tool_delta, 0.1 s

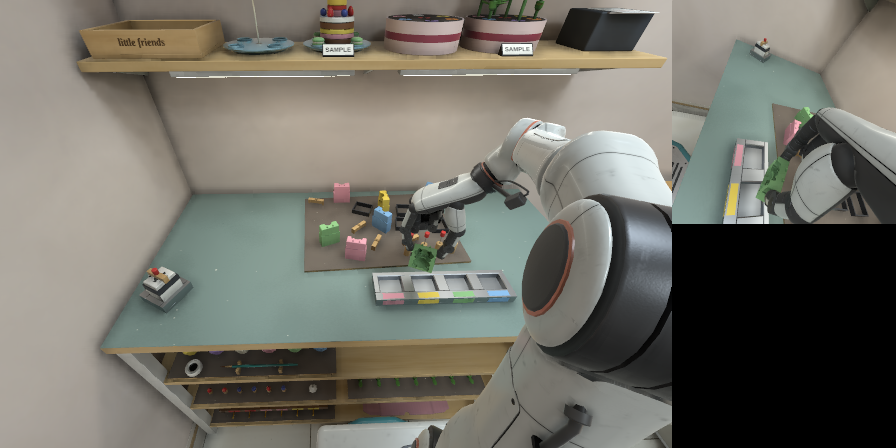R 213 483 466, 0 99 -12, -91 5 40, 30, tips 21 31 176, 22 101 178, 9 64 89, -15 61 79, -31 59 72. Base. Camera 621, 0 66 75, 100 0 0

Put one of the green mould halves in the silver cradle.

R482459513504501479485t501517497i502483497m500500500r500500499l501500500 B500500500
